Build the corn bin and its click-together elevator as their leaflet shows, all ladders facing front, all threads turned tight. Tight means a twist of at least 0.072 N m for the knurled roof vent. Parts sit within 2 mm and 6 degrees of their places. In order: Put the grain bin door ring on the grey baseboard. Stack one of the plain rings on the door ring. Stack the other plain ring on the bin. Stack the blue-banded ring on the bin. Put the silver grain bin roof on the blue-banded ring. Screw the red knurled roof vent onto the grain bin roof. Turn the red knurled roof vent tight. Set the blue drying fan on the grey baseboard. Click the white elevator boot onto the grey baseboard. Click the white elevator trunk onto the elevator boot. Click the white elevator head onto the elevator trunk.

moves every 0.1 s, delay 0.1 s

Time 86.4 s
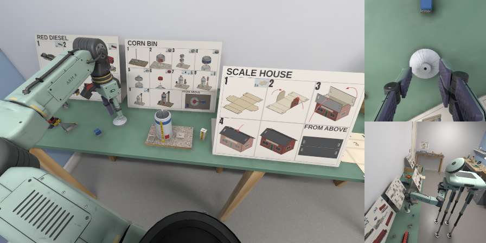C545 R430603367500600500423500564040e420558279 E507545

R500506500
R500512499
R500513499
R500510500
R500506500
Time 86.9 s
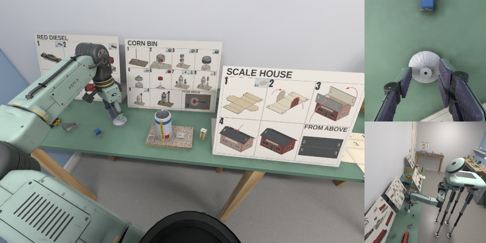C545 R430607367500600500423500564040e419561279 E507545

hold
R500500500
R500500500500500500469
hold
hold
hold
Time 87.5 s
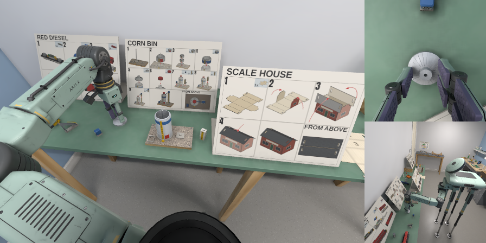C545 R430608367500600500423500563032e419562279 E507545

hold
hold
hold
hold
R500500500500500500493
